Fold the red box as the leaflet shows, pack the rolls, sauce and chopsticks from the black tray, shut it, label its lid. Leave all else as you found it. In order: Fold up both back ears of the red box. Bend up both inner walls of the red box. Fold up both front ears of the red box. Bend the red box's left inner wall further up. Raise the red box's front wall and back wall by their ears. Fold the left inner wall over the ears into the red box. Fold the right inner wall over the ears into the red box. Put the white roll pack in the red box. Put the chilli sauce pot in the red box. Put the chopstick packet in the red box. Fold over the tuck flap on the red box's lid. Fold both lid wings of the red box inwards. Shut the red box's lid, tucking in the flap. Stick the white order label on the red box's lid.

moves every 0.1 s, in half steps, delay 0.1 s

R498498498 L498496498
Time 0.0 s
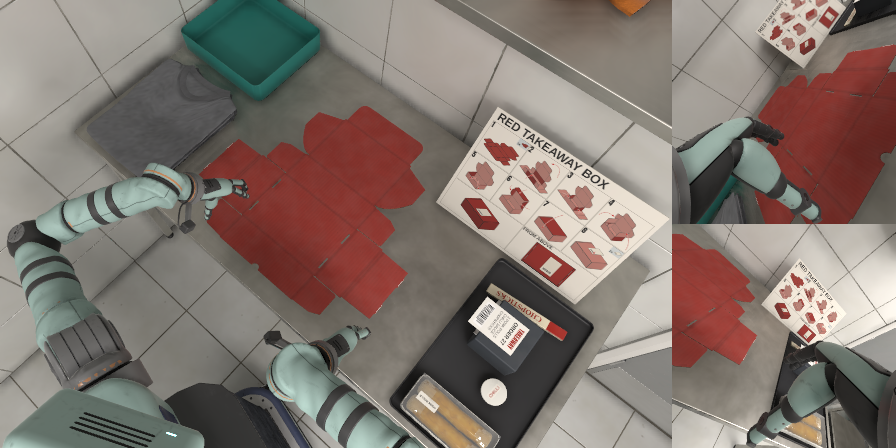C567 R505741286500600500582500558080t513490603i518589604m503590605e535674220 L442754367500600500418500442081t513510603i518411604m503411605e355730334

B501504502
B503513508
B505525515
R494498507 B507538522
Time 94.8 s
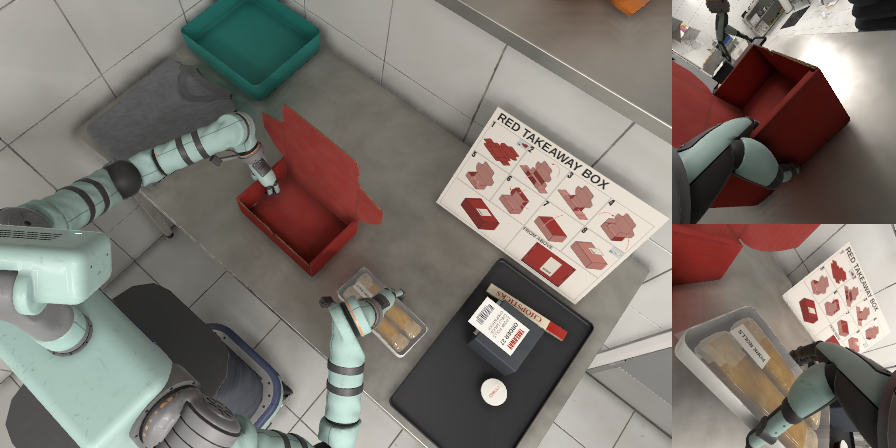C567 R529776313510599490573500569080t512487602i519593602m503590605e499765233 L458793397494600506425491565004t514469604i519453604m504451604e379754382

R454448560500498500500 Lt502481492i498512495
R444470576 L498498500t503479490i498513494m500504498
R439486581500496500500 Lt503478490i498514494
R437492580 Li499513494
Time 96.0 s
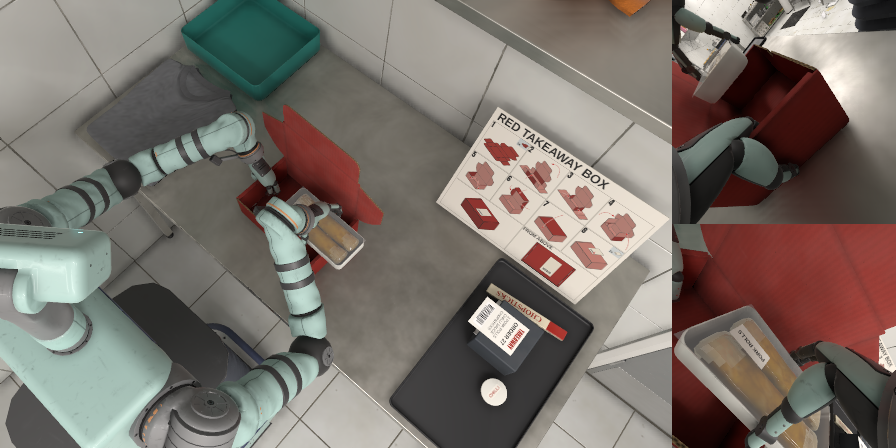C567 R493767361510599489569501572080t512486602i518593602m503590605e490761285 L458793397494600506425492565005t513468603i517452605m504450604e379754382

R477498530e505478522 Lt503481492i499513495m500505498
R489498512t499524505e515482507 Lt503479490i499515493
Re510492502
Li499514494
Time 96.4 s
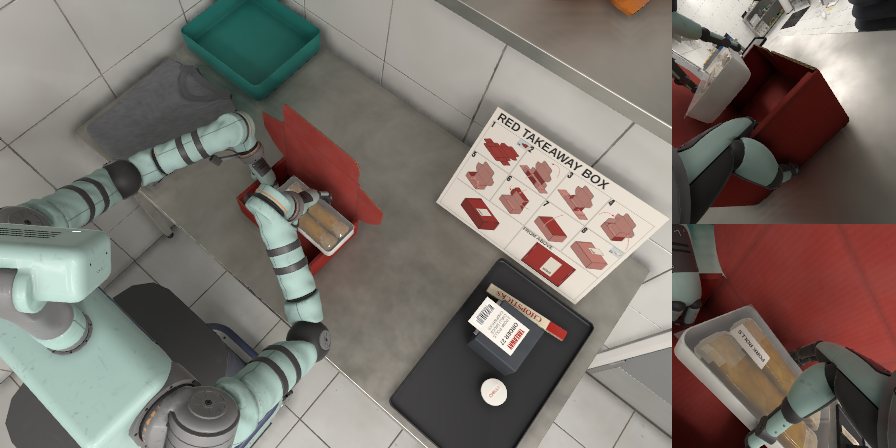C567 R489768368510599490569500573080t512486602i518593602m503590605e489757291 L458793397494600506425492565004t513468603i518452605m504451604e379754382

hold
hold
hold
R501494496 Lt503482492i500512495
R501494494 Lt503480491i500513495
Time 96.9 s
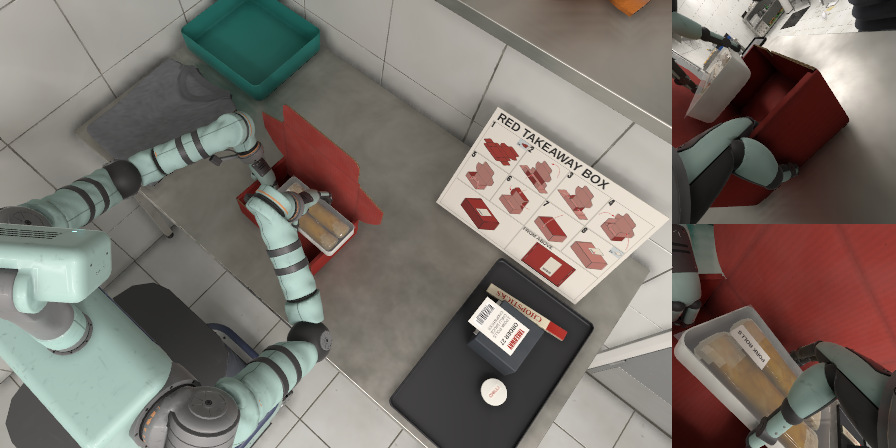C567 R489768368510599490569500573080t512487602i518593602m503590605e489757291 L458793397494600506425492565004t513468603i517452605m504451604e379754382

Lt503479490i499514494m500505497
hold
hold
Lt503482492i501512495m500504498 B500497500
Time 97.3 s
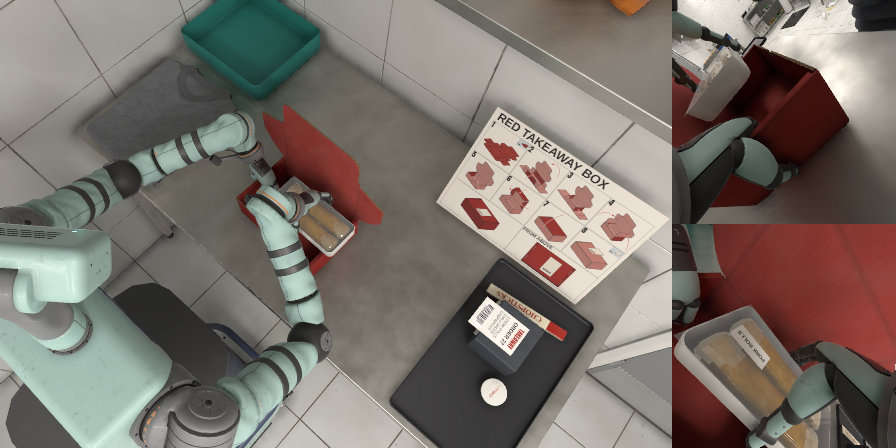C567 R489768367510599490569500573080t512487602i518593602m503590605e490757291 L458793397494600506425492565004t513468603i516452605m504451604e379754382

Lt503486495i501509497m499503499 B500489502
Lt503483493i500510496 B501477505
Lt503481491i499512495m500504498 B502465507
Rt501522505i498483505m501492501 Lt504478490i500513495m500505498 B502455508
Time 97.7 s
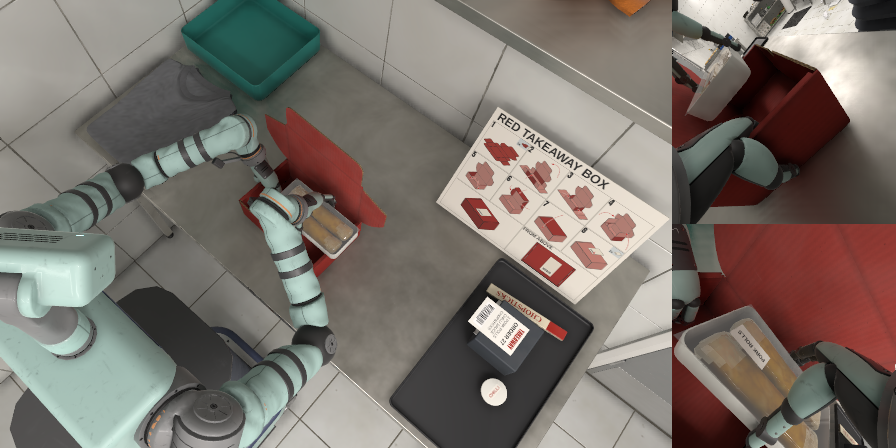C567 R492768365511599490568500573080t512487602i518593602m503590605e493757288 L461793395494600505424492565005t512469604i517452605m504451604e382754379

B502446510
Li500513494 B502440511
Lt503479490i498514494 B503437512
B503436512
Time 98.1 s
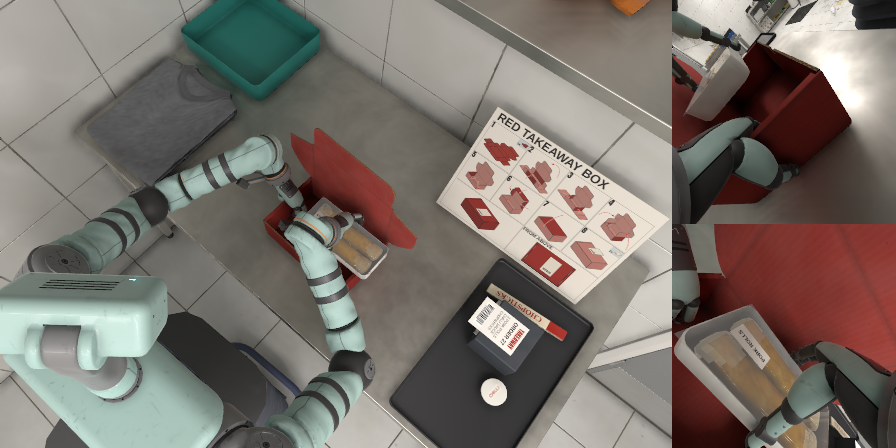C567 R510768352510599491566500575080t512486602i518593602m504589605e511757277 L477793381494600505422492562004t513469604i519453605m503451604e397754365

Lt503485494i499509497m500503499 B503438512
Li501508497 B503442511
Lt504483493i501510496m501504498 B502448510
Lt503485494i500509496m501503498 B502455508
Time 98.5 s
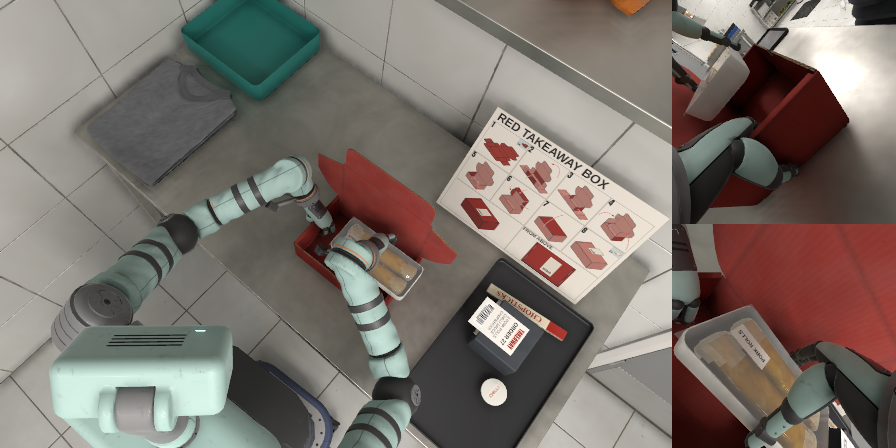C567 R527768341511599491563500578080t512486602i518593602m504589605e532757265 L493793369493600505420491560005t512469604i516452605m503451604e415754348

Lt503484493i500510496 B501466506
Lt503485494i500509497m500503499 B501478504
B500490502
hold
